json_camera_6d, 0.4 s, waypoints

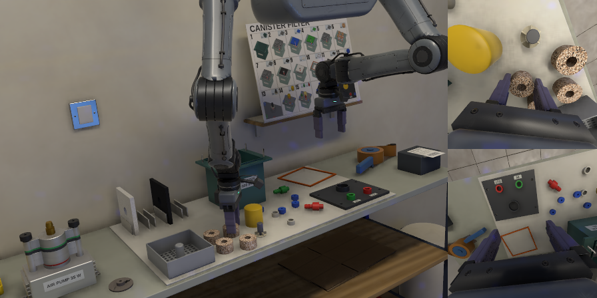R 367 -61 1614, 9 96 27, -85 22 -48, 94. L 29 233 1430, 9 96 28, -23 29 -93, 47. Base. Camera 651, -9 -96 -27
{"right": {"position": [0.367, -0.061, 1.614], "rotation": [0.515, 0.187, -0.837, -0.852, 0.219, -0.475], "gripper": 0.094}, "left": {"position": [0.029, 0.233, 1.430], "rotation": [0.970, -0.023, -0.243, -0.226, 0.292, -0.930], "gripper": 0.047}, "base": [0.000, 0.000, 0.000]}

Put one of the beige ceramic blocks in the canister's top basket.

{"right": {"position": [0.367, -0.061, 1.614], "rotation": [0.515, 0.187, -0.836, -0.852, 0.217, -0.476], "gripper": 0.094}, "left": {"position": [0.028, 0.163, 1.435], "rotation": [0.970, -0.019, -0.241, -0.226, 0.284, -0.932], "gripper": 0.039}, "base": [0.000, 0.000, 0.000]}
